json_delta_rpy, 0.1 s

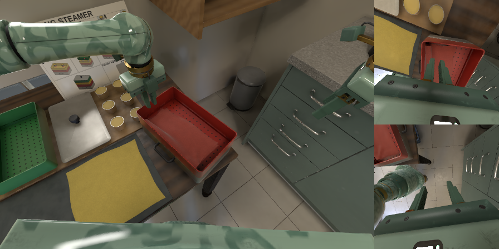R 404 -316 1040, 11 12 -99, 70 -71 -1, 50. L 484 130 945, -3 -1 -100, 68 -74 -1, 12. Base. Head 2 57. Camera 140 2 1351, 55 2 -84, 4 -100 0

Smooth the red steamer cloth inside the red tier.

{"left": {"position": {"x": -0.9, "y": -7.4, "z": -12.2}, "rotation": {"roll": 0.0, "pitch": -0.3, "yaw": 0.3}}}
